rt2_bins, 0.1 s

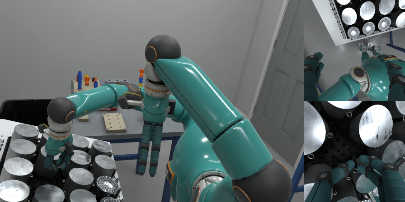R 539 120 1031, 14 -18 -97, -44 -89 10, 5, tips 0 -8 145, 12 18 146, -12 10 145. L 262 264 1244, 0 0 -100, 0 -100 0, 126, tips 0 75 145, 12 -74 147, -12 -74 147. Base. Camera 276 811 1630, -1 -90 -43, -99 -5 12

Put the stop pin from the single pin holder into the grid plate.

0 129 127 125 128 133 126 255 128 128 128 128 128 128 128 128 128 128 128 128 128 128 128 0 128 128 128 128 128 128 128 128 128 128 128 128
